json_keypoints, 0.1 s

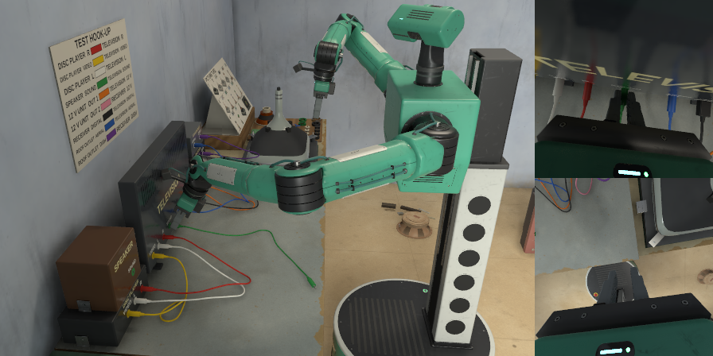R 374 -195 269, 15 0 -99, 0 -100 0, 23. L 772 240 72, 51 -1 -86, -1 -100 0, 11. Base. Camera 356 1402 809, 11 -89 -44, -99 -11 -2
{"right": {"points": [356.7, -195.3, 387.8, 374.4, -173.8, 269.1, 374.4, -217.0, 269.2]}, "left": {"points": [711.0, 240.8, 175.8, 771.5, 224.6, 72.3, 771.9, 255.2, 72.3]}, "base": [0.0, 0.0, 0.000]}

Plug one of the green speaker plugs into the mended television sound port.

{"right": {"points": [356.7, -195.2, 387.8, 374.4, -173.8, 269.1, 374.4, -216.9, 269.1]}, "left": {"points": [709.6, 241.1, 175.6, 770.1, 219.3, 72.2, 770.7, 260.9, 72.2]}, "base": [-0.2, 0.0, 0.000]}
